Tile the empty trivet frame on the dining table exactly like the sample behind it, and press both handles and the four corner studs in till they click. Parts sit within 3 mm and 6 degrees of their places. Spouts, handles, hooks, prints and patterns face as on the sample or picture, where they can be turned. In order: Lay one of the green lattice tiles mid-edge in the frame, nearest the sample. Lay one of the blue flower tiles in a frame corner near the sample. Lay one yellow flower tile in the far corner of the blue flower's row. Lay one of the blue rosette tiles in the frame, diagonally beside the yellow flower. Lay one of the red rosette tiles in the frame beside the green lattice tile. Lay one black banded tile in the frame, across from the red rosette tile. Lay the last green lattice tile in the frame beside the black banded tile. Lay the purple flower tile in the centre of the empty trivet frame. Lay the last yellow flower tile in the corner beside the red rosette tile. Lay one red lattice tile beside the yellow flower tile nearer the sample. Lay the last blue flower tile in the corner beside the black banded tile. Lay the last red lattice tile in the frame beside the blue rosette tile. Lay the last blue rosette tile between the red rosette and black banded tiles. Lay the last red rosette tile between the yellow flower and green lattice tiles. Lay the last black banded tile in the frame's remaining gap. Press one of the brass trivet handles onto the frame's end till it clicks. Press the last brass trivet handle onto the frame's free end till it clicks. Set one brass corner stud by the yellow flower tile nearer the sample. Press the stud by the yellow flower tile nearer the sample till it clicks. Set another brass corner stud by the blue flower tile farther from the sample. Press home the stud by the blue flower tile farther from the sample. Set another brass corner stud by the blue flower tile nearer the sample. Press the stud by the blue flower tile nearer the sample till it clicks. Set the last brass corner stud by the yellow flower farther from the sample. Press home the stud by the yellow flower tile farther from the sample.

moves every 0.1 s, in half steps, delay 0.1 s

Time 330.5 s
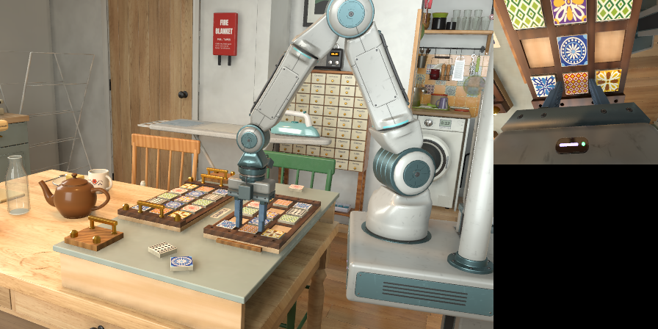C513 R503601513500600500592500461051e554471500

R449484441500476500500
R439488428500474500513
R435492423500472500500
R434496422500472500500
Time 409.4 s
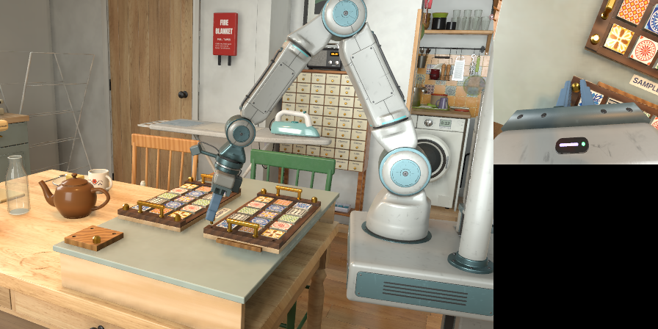C513 R478596511470595499495500600016e552472515

R500500500
hold
hold
R500506500
R500510497500498500500
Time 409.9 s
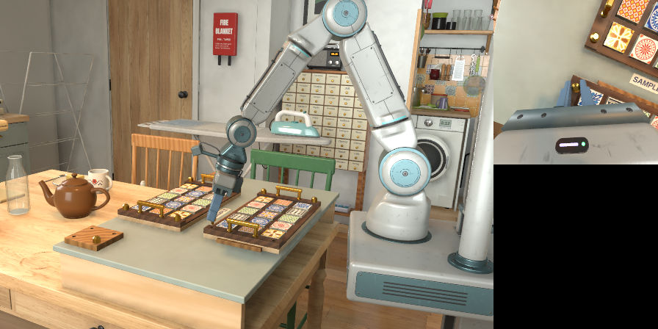C513 R478596511470595499495500600016e552472515

R500512497
R500510500
R500510500
R500510500
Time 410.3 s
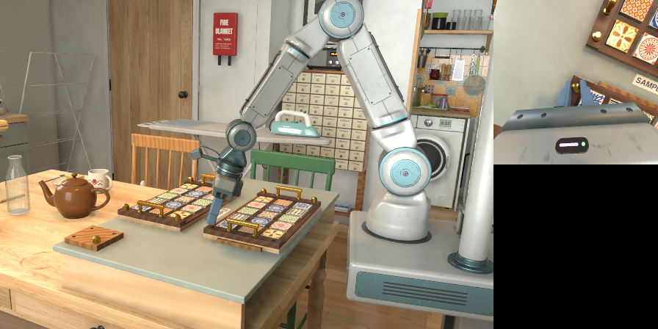C513 R478599511470595498494500600016e550473515

hold
hold
hold
hold
R500504500
